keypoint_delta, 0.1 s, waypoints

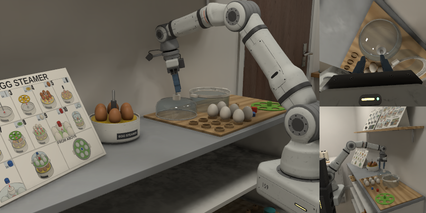R 74 346 1744, 21 98 -2, 6 1 100, 44. Base. Camera 477, 0 24 97, 100 0 0

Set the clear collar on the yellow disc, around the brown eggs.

R583506578464504497495504491 B500500500
